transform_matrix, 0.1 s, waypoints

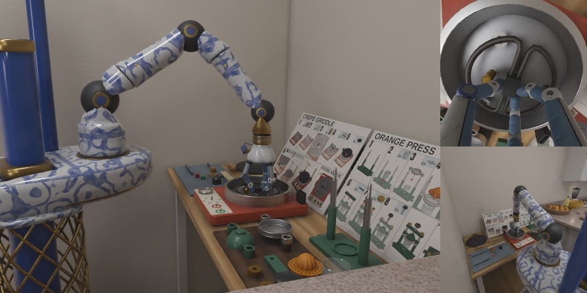R 466 -283 62, -2 -2 -100, 84 -55 -1, 19, tips 0 -25 147, 7 9 142, -12 10 143. Base. Camera -349 -1110 462, 60 77 -22, 79 -62 0
matrix: 0.546 0.838 -0.021 0.466 0.838 -0.546 -0.017 -0.283 -0.026 -0.008 -1.000 0.062; gripper: 0.019; thumb: 0.000 -0.025 0.147; index: 0.007 0.009 0.142; middle: -0.012 0.010 0.143
base: 0.000 0.000 0.000

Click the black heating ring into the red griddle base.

matrix: 0.544 0.839 -0.018 0.468 0.839 -0.545 -0.018 -0.282 -0.025 -0.005 -1.000 0.066; gripper: 0.021; thumb: 0.000 -0.026 0.147; index: 0.009 0.010 0.142; middle: -0.014 0.011 0.144
base: 0.000 0.000 -0.001
